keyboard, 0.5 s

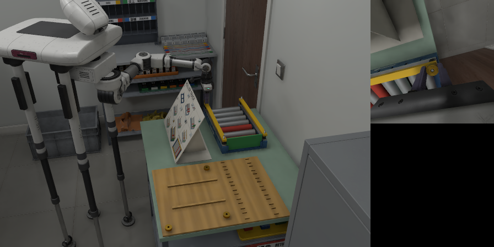R 107 1058 1904, 0 100 0, -15 0 99, 28. Base. Camera 1169, -1 54 84, 100 2 0

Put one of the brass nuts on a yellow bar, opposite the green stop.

> f1 q1 z14
